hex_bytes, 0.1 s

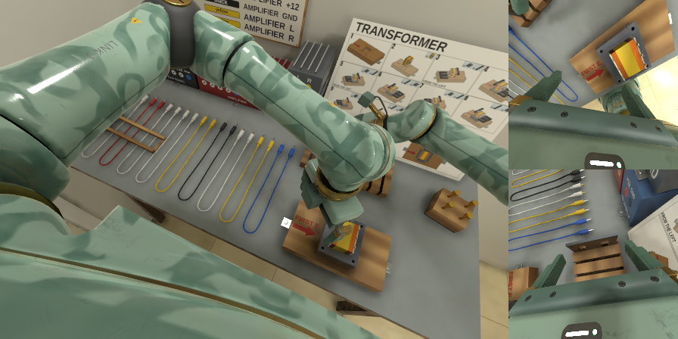R 197 506 378, -64 71 29, 42 1 91, 110. L 129 457 172, 0 100 0, 30 0 -95, 110. Base. Head 25 60. Camera 576, 0 86 51, 100 0 0

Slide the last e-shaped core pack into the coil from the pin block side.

80080080080080080000C7877177FC8018025C3000800800800800800
